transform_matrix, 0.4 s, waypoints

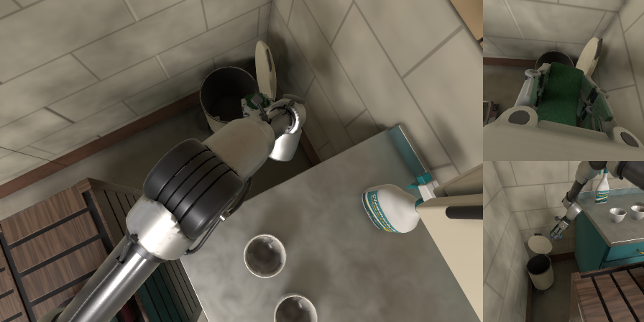R 859 270 694, 9 64 -76, 97 -22 -7, 54. Camera 681 -1 1664, 6 14 -99, 89 -45 -1
matrix: 0.215 0.972 0.091 0.859 0.736 -0.223 0.639 0.270 0.642 -0.070 -0.764 0.694; gripper: 0.054

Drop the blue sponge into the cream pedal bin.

matrix: 0.219 0.970 0.105 0.862 0.728 -0.234 0.644 0.331 0.649 -0.065 -0.758 0.605; gripper: 0.053
